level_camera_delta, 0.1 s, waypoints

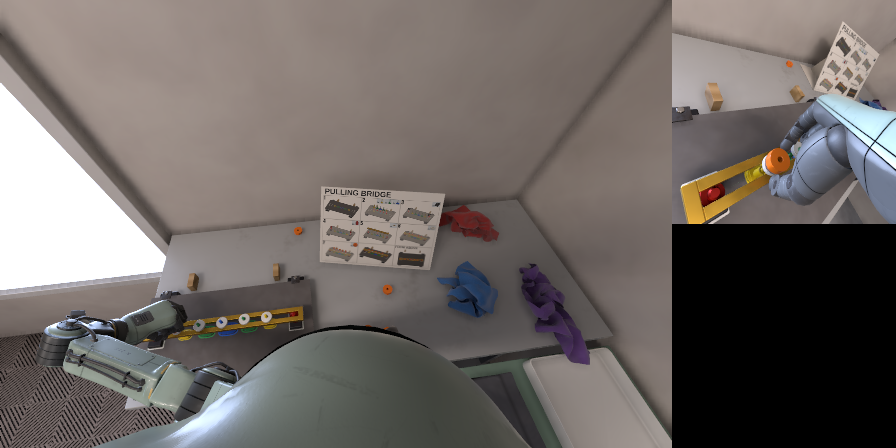R -472 818 248, 0 100 0, 71 0 71, 23, tips 15 28 148, 20 86 150, 8 54 78, -13 51 69. Base. Head 10 53. Camera 948, 0 80 61, 100 0 0

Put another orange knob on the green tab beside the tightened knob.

R499500500500499500500t502499500i499500500m500501505r500498506 B500500500 E499500
